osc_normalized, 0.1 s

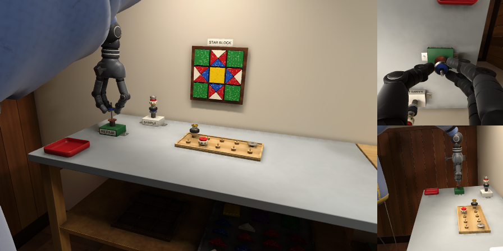R 622 331 100, -2 3 -100, -33 94 3, 23, tips 0 -23 177, 15 23 178, -15 22 178. Camera 105 -457 331, 74 60 -31, 64 -77 3

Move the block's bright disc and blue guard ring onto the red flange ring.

[0.000, 0.001, 0.088, 0.000, 0.000, 0.000, 0.90, 0.000, 0.000, 0.000, 0.000, 0.000, 0.000, 0.000, 0.000, 0.000]
